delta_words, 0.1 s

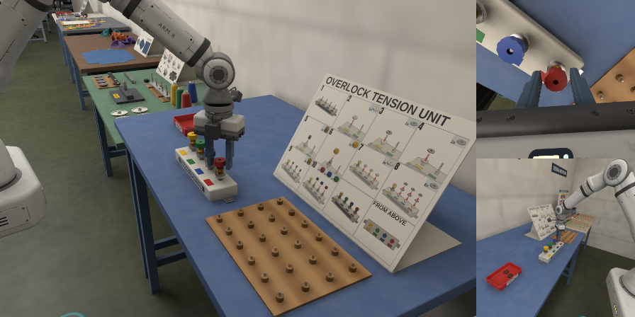R -48 414 824, -1 100 0, 93 1 -37, 38. Camera 497, 0 44 90, 100 1 0

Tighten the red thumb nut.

R right 0 ccw 23
